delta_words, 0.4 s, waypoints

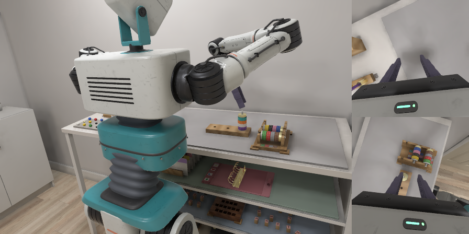R 258 309 993, 36 93 -10, -33 3 -94, 51. L -87 378 1289, 17 97 19, 75 0 -66, 68. Base. Camera 476, -3 33 94, 100 9 0

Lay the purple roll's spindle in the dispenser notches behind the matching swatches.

R left 22 down 34 away 30 tipnear 6 ccw 2 tipright 16 L right 0 tipaway 0 B500500500
